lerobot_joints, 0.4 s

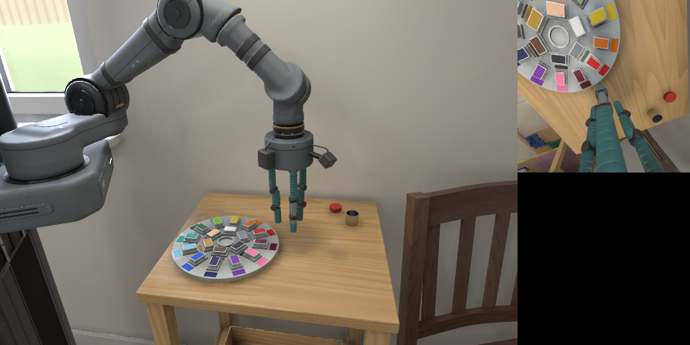R joints -50 79 48 86 -15 53 145, 538 -89 71, 0 -1 -100, 12 99 -1, 43. Torso joints 760. Base. Camera 307 -753 500, 22 89 -41, 97 -26 -4
{"j1.pos": -50.4, "j2.pos": 79.1, "j3.pos": 48.2, "j4.pos": 85.7, "j5.pos": -14.7, "j6.pos": 53.1, "j7.pos": 144.6, "grip.pos": 33, "t1.pos": 760.4, "forward.pos": 0.0, "left.pos": 0.0, "turn_left.pos": 0.0}

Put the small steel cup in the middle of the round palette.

{"j1.pos": -37.2, "j2.pos": 57.2, "j3.pos": 56.8, "j4.pos": 67.3, "j5.pos": -17.9, "j6.pos": 65.1, "j7.pos": 139.9, "grip.pos": 33, "t1.pos": 760.3, "forward.pos": 0.0, "left.pos": 0.0, "turn_left.pos": 0.0}
